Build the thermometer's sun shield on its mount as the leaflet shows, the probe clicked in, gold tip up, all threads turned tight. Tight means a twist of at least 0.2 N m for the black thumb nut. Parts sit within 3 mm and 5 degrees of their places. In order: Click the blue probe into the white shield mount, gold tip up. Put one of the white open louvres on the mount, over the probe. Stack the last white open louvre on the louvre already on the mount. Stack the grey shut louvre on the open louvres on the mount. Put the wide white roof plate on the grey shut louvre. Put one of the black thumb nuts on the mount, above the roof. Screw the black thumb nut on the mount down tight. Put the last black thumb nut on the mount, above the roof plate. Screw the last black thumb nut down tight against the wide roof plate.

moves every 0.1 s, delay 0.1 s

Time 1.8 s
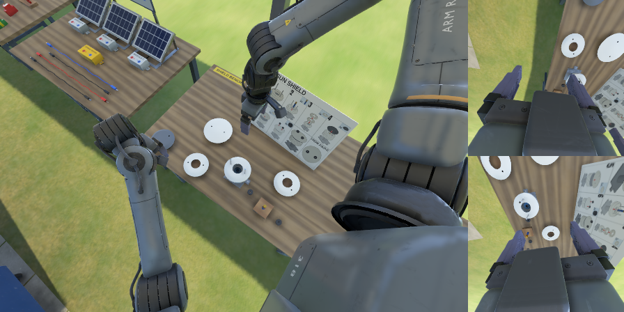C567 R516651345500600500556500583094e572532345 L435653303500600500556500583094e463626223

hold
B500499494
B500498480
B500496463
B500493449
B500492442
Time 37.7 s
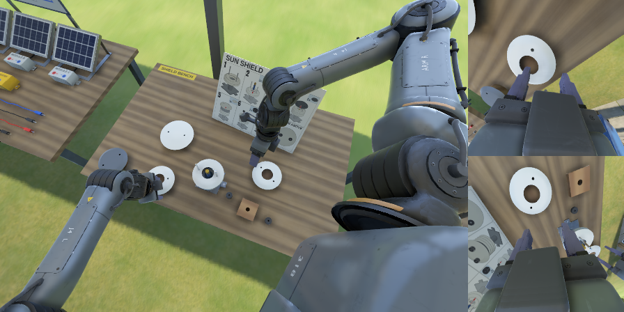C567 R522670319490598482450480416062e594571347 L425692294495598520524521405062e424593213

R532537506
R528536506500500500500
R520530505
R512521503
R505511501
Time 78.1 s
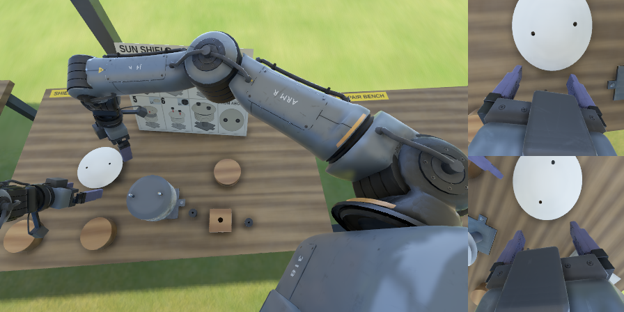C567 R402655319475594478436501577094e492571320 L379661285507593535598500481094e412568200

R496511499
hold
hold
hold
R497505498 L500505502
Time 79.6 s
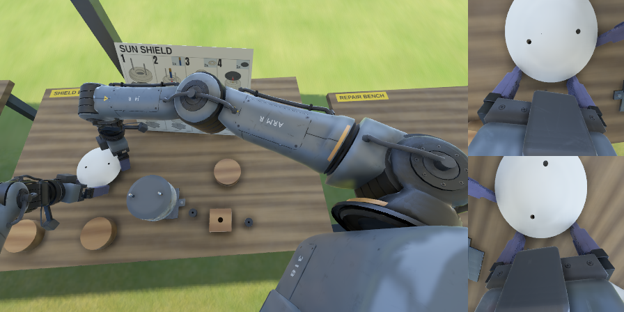C567 R396667316471593478439500579094e486580309 L380668290507593535598500482094e415573206

R498489497500500500500 L502489503
R498487498 L502487503
R499488498 L503488503
R499493497 L503493502
hold
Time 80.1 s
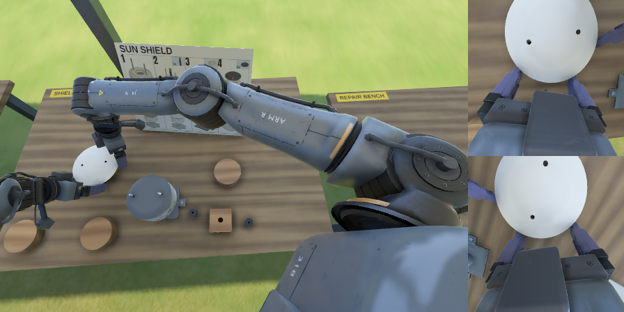C567 R396663316472594479440500580094e486577311 L380663290506594535598500482094e415570206

hold
L502499502
R499498497 L503498502
R502494496 L506493500
R506488493 L510488498
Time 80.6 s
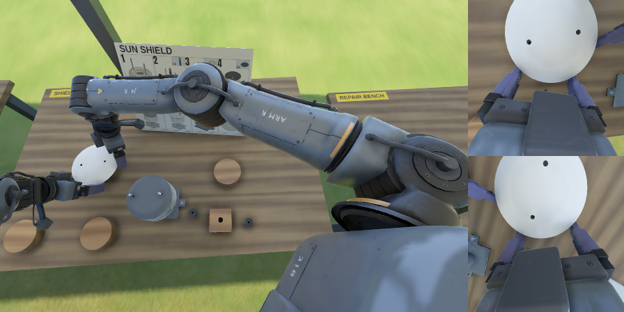C567 R396662316472594479440500580094e486577311 L380662290506594535598500482094e415570205

R510482492 L514482497
R514477490499500500500 L517477495500502499500e494479485
R518472487499501500500 L520472492
R521469485 L523469490501502500500
R523467484499501501500 L525468489501502500500
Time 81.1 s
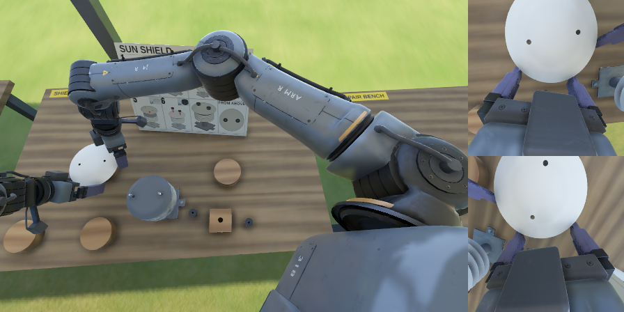C567 R403652312472594479441500581094e496570325 L386651286506594535598500481094e411561197

R525467483 L527468489500503499500
R526468483500501500500e523483519 L528469488500503499500
R526469483 L529470488
R527471482499500500500 L530471487500503499500
R529473481499501500500 L531473486e501482481
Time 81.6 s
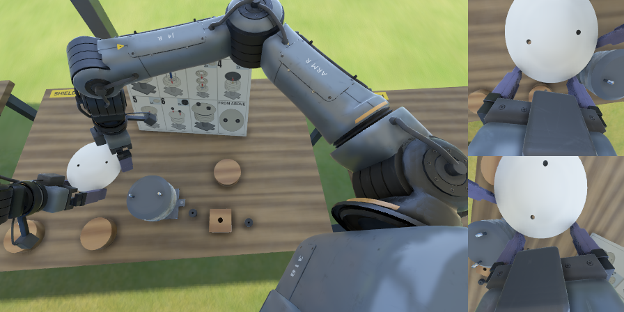C567 R417635305471594481443499582094e509562337 L400635279507594535598501479094e409550184

R531475480 L533475485500503499500
R532477479499500500500 L534478484500503499500
R533481479499500501500e521485509 L535481484501503499500
R534486478499500501500e522482508 L537486483501503499500
R536494478499500500500e519491507 L538494482500503499500
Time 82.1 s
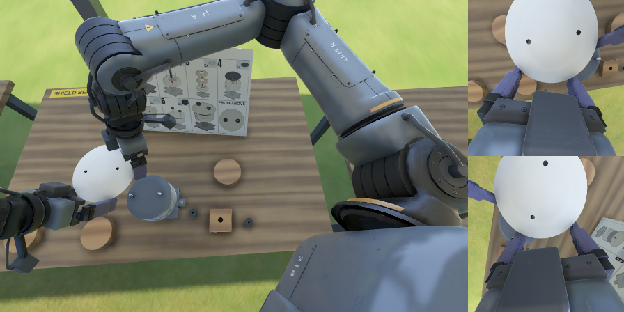C567 R435622295470593481446499584094e520556344 L417622270508594534597500476094e410543173

R536502478499500500500e517499507 L538502482500503500500
R530513481499500500500e513507507 L533513485500503500500
R524523484499500500500 L526523489500503499500
R514524490 L517525494
R505520494 L509521498e497509502
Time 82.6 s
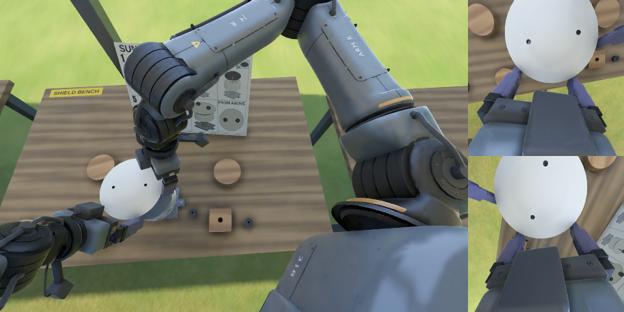C567 R453626286470593482448500586094e528556347 L434626261509594534596500473094e409544168

R501512497 L504512500
hold
R499500498
hold
hold
R499503498500499501500 L502503502501502500500
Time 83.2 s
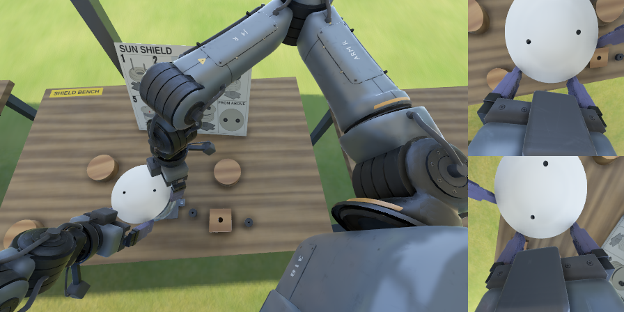C567 R455632285470593481448500586094e529560348 L436632260509594534596500473094e409546169

R499506498501500502500 L502506502502502501500
R499508498 L502507502
R499508498 L502508501
R498508498 L502509501
R498509498 L502509501
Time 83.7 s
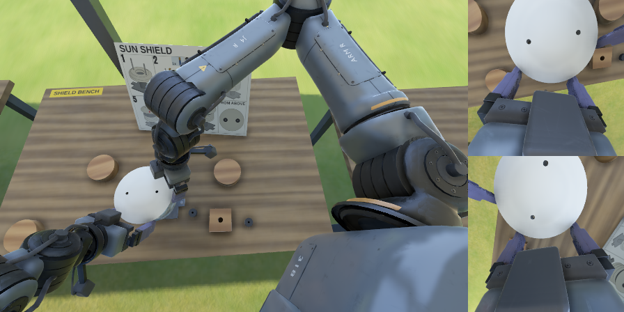C567 R455635285469593483449499586094e528562348 L436635261508593535596502473094e408548169

R499511498 L502511501
R499511498 L502512502
R499507499 L502507502
hold
L502500501
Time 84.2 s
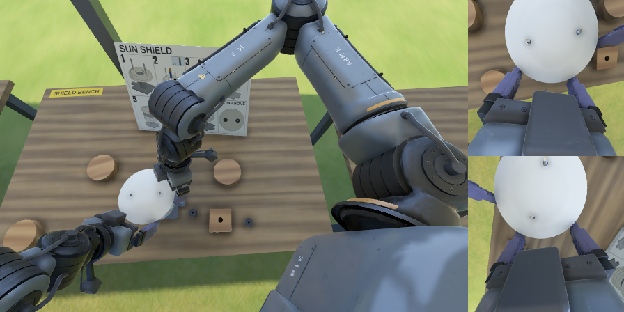C567 R455640285468593483449499586094e528565348 L436640261508593535596501473094e407552170

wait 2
R500500499 L501500499
R502499501 L500499497
R505498503 L499498495
R507495504 L498496493
R508490505 L498491491
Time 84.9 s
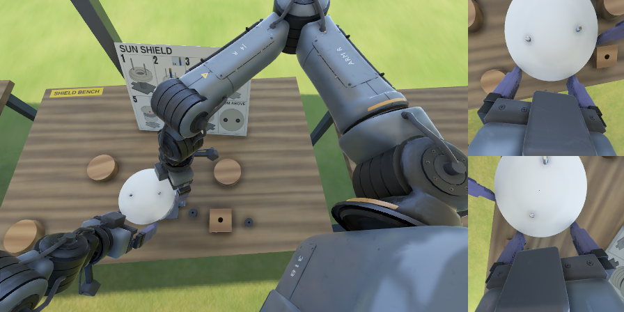C567 R456640285468593482448499586094e530565349 L436640259509593535596501472094e407552168

R510485506 L498485490e503488488
R513483508500501499500 L499482489e504487488
R518482512501504497500 L504481490499502500500
R527484521503510492500e516475501 L517483492498505501500
R535486529505515488466e518462499 L531487495497508501500
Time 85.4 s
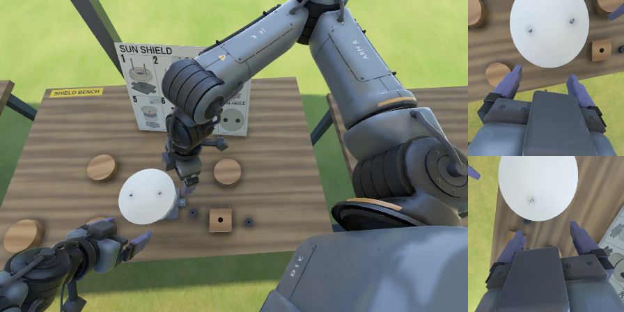C567 R463632290469594484451499587094e537560351 L436632254509593535595501470094e409547162

R541488533505518486500e520460496 L543492499495512501500
R543492534504518485500e523463495 L549498502494515502466
R543497534503518485500e523469494 L551503503494516503500
R539501531502516487500e520476493 L550506504494516503500
R527506521502511491500e514488498 L549509505495516503500
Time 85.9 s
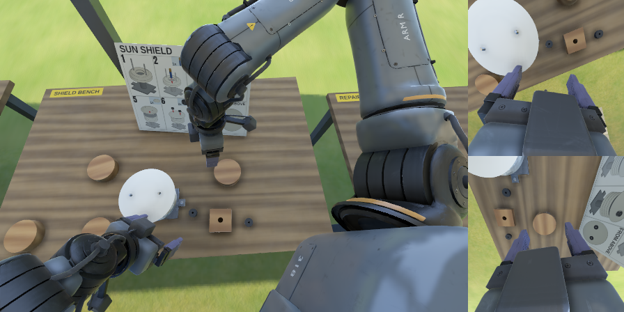C567 R485627308491600498481500598067e550541349 L459629254513596523586501449094e412539178

R515510512501505495500 L549511507495516504500
R507507505500502498500 L548514507495517504500
L547516507496516504500
R500500500 L546519507496516504500
L544522507496516505500e540506552
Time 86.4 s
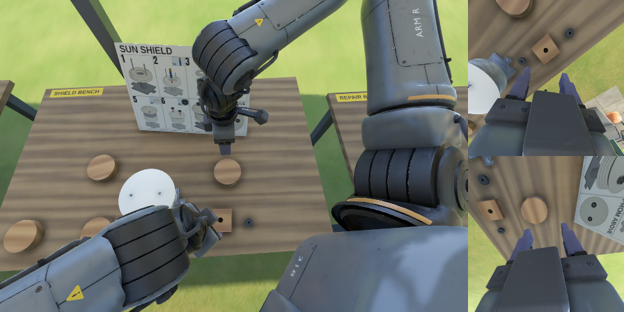C567 R493630314500600500492500600060e554539349 L487636258510599510565501424060e424538211

L541526507497516505500e545508548
L538530507497516505500
R500500500 L531534506497514505500
L523535504498511504500
L513530502500507502500e519525517
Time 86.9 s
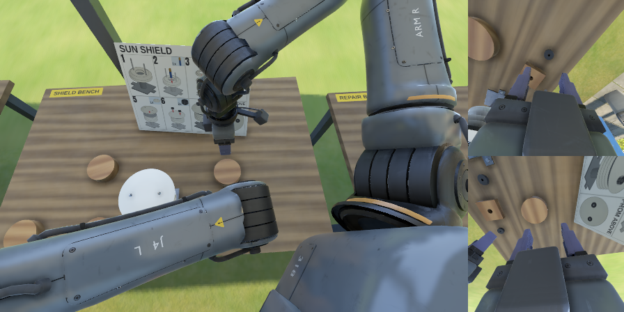C567 R493630314500600500492500600060e554539349 L508651262502600501540500408060e448544237

L505522501500503501500e502526508
L501512500500501500500
hold
L500500500
hold
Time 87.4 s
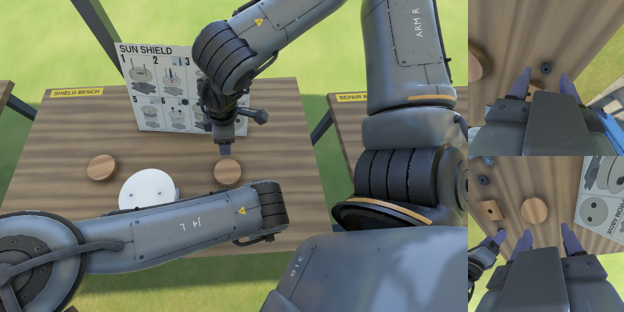C567 R493630314500600500492500600060e554539349 L512662262500600500533500406060e452554242

L499501500
L499506500e496512500
L499512501e493523500
L499515501e494526500
L499516500e494528499
L500515500e496524500
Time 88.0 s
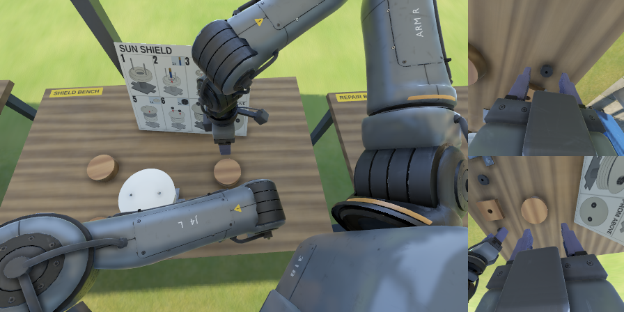C567 R493629314500600500492500600060e554539349 L512666263500600500533500406060e450562242

L500513500e499517500
L500507500e499509499
hold
L500500500
L500501500500500500460
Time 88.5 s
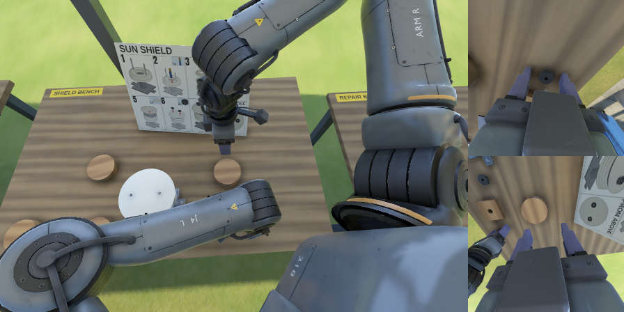C567 R493630314500600500492500600060e554539349 L512671263500600500533500406060e449570241

L500500500500500500460
L500500500500500500460
hold
L500500500500500500460
L500500500500500500469
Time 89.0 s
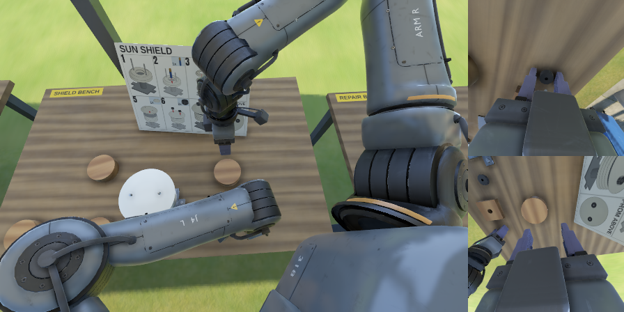C567 R493630314500600500492500600060e554539349 L511672263500600500533500406031e449570242

hold
hold
L500498500
L500492500
L500486500
L500484500
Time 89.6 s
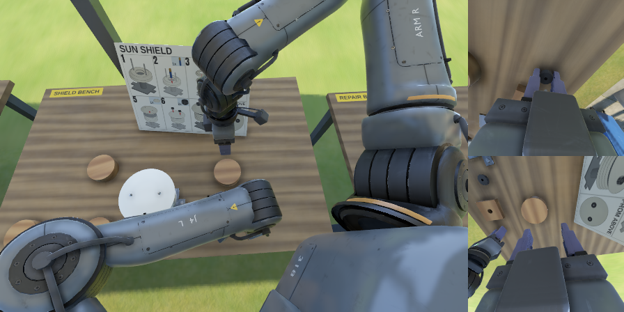C567 R493630314500600500492500600060e554539349 L512669263500600500533500406026e449570241

L500485500
L500491500
hold
hold
L497489501500497500500
